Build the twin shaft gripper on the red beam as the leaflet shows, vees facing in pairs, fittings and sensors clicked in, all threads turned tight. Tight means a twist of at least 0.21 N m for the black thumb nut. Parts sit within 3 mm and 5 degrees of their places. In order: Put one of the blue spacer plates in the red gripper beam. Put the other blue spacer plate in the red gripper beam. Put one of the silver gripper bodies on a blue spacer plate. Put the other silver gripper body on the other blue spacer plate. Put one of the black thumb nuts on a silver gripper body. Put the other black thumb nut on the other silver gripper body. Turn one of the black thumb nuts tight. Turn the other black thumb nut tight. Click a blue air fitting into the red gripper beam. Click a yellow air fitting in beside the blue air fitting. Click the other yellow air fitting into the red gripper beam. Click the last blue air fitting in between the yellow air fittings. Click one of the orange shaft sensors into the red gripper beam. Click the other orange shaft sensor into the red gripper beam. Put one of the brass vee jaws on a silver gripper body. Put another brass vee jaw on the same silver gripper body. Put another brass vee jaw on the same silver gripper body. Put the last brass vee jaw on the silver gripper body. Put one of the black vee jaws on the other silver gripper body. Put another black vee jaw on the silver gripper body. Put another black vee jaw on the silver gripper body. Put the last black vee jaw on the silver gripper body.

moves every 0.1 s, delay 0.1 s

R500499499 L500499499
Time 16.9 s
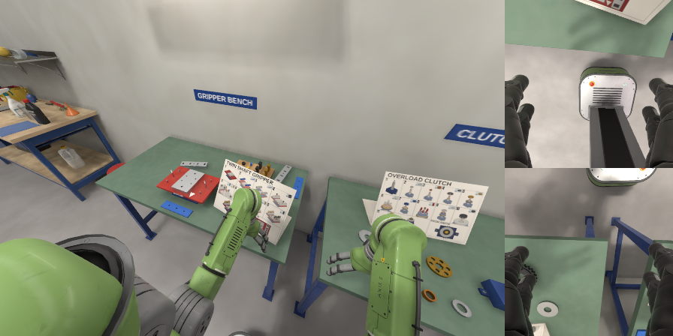C540 R578653297500600500406500533126t518426647i518574647m482574647r482426647e550618231 L491668334500600500594500467126t518574647i518426647m482426647r482574647e459622266

hold
R499500499
L499500499
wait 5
R498500499
R487505499t500506500i500494500m500494500r500506500
R475509501t500512500i500489500m500489500r500511500
R468503513i500489500m500489500r500511500
R467492527t500509499i500489499m500489499r500511499
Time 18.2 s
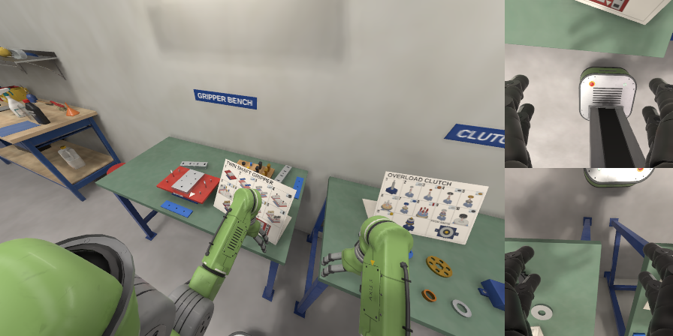C540 R569655299500600500406500533111t518437647i518564647m482564647r482436647e548620231 L491668334500600500594500467126t518574647i518426647m482426647r482574647e459622267

R472483537t500506500i500489500m500489500r500511500
R478477543t500506500i500489500m500489500r500511500
R483474545t500506500i500488500m500488500r500512500
R487471545t500506500i500489499m500489499r500511499
R491467543t500507500i500496500m500496500r500504500
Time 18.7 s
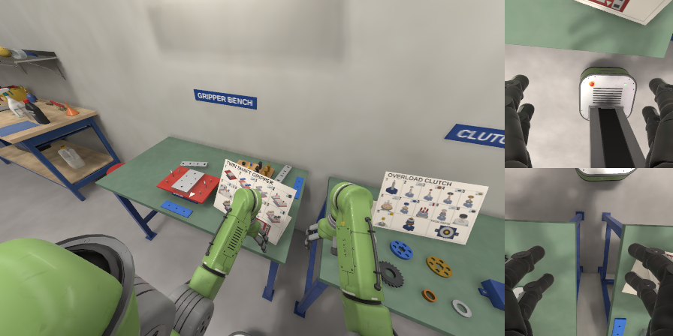C540 R557642324500600499406501533083t518447647i518546646m482546646r482454646e549608251 L491668334500600500594500467126t518574647i518426647m482426647r482574647e459622266

R494464541t500508500i500495499m500495499r500505499
R497464540t500509499
R499466540t500501500i500492500m500492500r500508500
R501472537t500511500i500478496m500478496r500522496e502473535 Le500501501
R501479531t500501500i500500499m500500499r500500499e502479530
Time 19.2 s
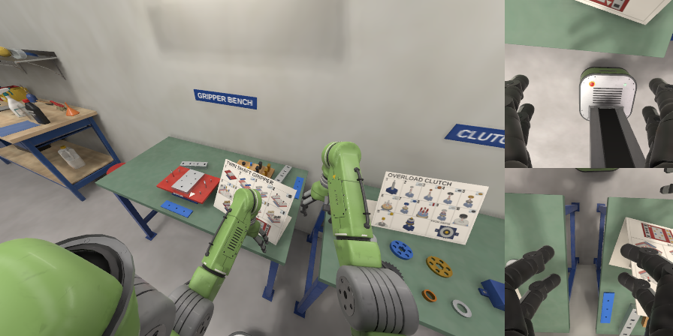C540 R556626345500600498406501533059t518458647i518533645m482533645r482467645e550591272 L491669334500600500594500467126t518574647i518426647m482426647r482574647e459622266

R501488518t500507500i500494499m500494499r500506499e501489517 Le500501501
Rt500497499i500512501m500512501r500488501
hold
hold
Rt500499499
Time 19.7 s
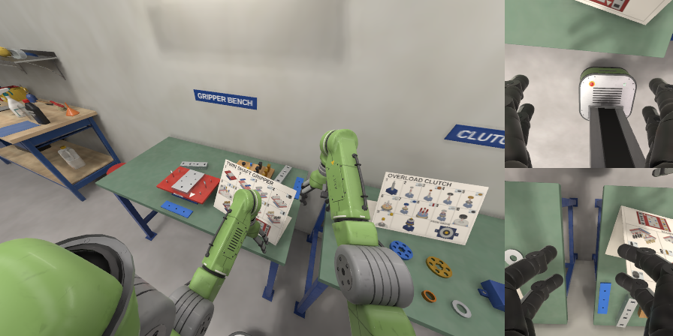C540 R556625349500600500406500533069t518457646i518542645m482542645r482458645e550588276 L491669334500600500594500467126t518574647i518426647m482426647r482574647e458623266

hold
R501500500
hold
hold
hold
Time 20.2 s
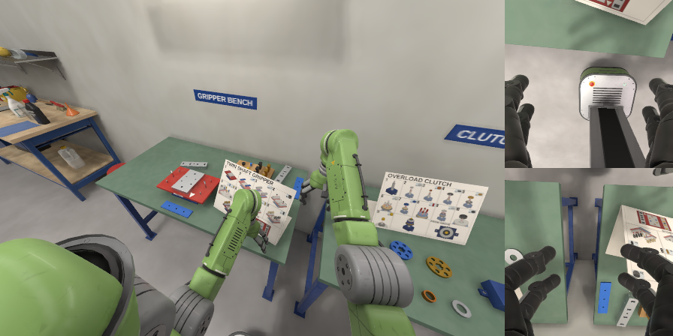C540 R556625349500600500406500533070t518457645i518542645m482542645r482458645e550588276 L491669334500600500594500467126t518574647i518426647m482426647r482574647e458623266

B501501501
B505506507
R500500499 B513515518
B522526531
B529536542
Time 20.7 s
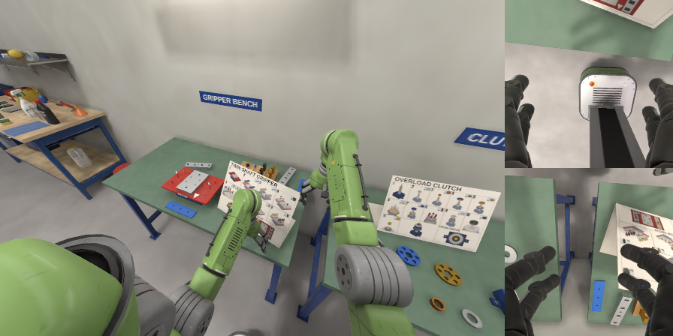C539 R555624350499600501406499533070t518457645i518542645m482542645r482458645e548589280 L490668336499600501594501467126t518574647i518426647m482426647r482574647e456623270

B534543550
B537547554
B537547554
B534544551
B530538544
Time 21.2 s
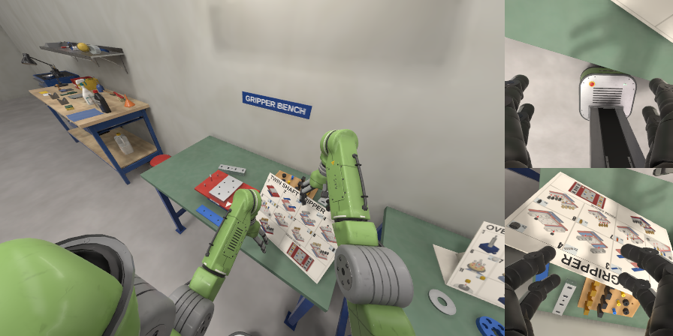C540 R556625348500600499406500533070t518457645i518542645m482542645r482458645e553588270 L492669333500600499594500467126t518574647i518426647m482426647r482574647e461623262

B524529535
B515518523
B506507510
B505502504
B511501506
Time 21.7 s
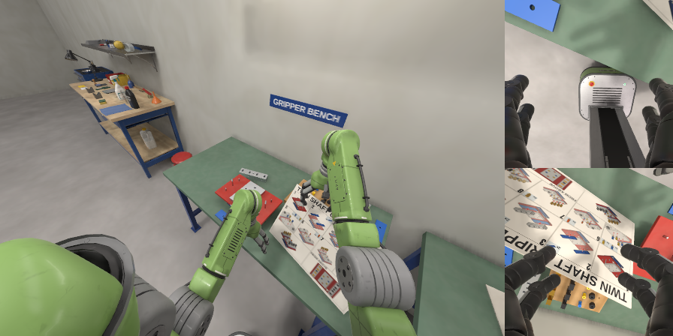C540 R557624348500600500406500533070t518457645i518542645m482542645r482458645e551589275 L492669333500600500594500467126t518574647i518426647m482426647r482574647e459623266

B520502511
B528503517
B535505521
B541506525
B546506528
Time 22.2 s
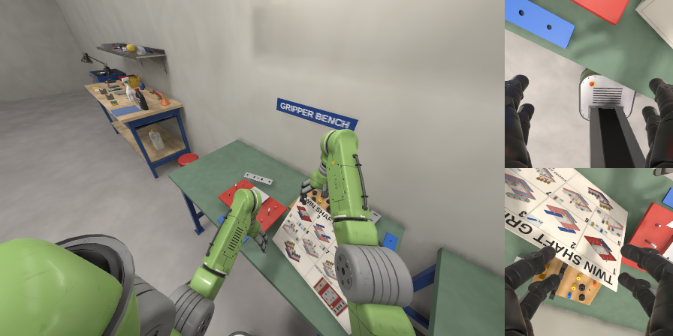C540 R556625349500600500406500533070t518457645i518542645m482542645r482458645e550589277 L491669334500600500594500467126t518574647i518426647m482426647r482574647e459623266

B549507530
B551507532
B553507533
B553507533
B552508531
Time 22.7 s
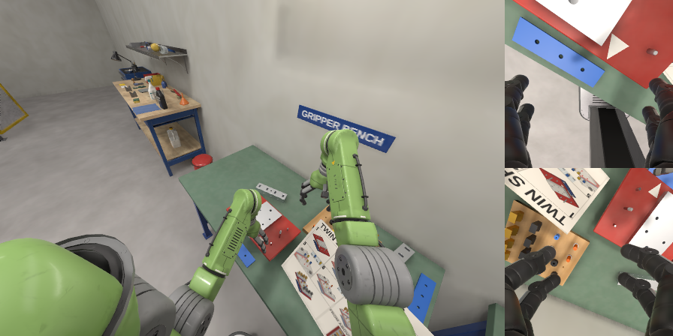C540 R556625349500600500406500533070t518457645i518542645m482542645r482458645e550589277 L491669334500600500594500467126t518574647i518426647m482426647r482574647e458623266

B549508530
B545507528
B539505525
B534504521
B527503516
